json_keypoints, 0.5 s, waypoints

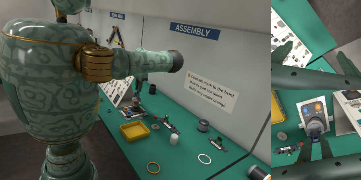R 462 -54 172, 0 0 -100, 27 96 0, 21. L 401 400 180, 0 1 -100, -42 91 1, 110. Base. Camera -241 -685 623, 66 61 -44, 71 -70 8
{"right": {"points": [462.2, -54.3, 291.5, 456.0, -74.1, 171.5, 467.2, -34.5, 171.5]}, "left": {"points": [401.1, 399.6, 300.3, 374.0, 459.4, 180.6, 428.0, 341.2, 179.9]}, "base": [0.0, 0.0, 0.000]}

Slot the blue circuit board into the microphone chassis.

{"right": {"points": [462.0, -53.9, 280.3, 457.1, -71.6, 160.3, 466.9, -36.3, 160.3]}, "left": {"points": [401.1, 399.4, 300.5, 374.0, 459.2, 180.8, 428.1, 341.0, 180.1]}, "base": [0.0, 0.2, -0.001]}
